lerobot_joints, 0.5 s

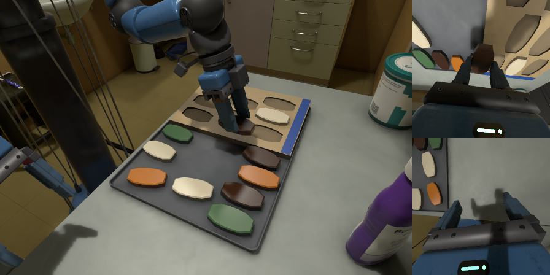R joints 0 2 112 15 -90 151, 521 -157 110, 38 26 -89, 54 -84 -1, 94. L joints -1 5 105 -6 -91 15, 529 229 78, 31 10 -94, -26 96 1, 43. Torso joints 787. Base. Camera 824 -90 417, -59 46 -67, 65 75 -6
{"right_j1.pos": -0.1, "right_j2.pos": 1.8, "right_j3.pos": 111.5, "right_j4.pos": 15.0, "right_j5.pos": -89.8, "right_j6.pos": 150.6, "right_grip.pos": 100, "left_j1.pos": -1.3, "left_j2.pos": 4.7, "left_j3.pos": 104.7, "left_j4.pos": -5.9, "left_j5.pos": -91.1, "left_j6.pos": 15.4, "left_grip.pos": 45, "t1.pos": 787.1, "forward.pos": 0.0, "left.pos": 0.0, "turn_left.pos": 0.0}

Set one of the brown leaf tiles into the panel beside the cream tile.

{"right_j1.pos": -0.2, "right_j2.pos": 1.8, "right_j3.pos": 111.5, "right_j4.pos": 14.9, "right_j5.pos": -89.8, "right_j6.pos": 150.7, "right_grip.pos": 100, "left_j1.pos": 15.7, "left_j2.pos": 6.0, "left_j3.pos": 102.1, "left_j4.pos": -2.0, "left_j5.pos": -89.2, "left_j6.pos": 0.4, "left_grip.pos": 34, "t1.pos": 787.1, "forward.pos": 0.2, "left.pos": 0.0, "turn_left.pos": 0.0}
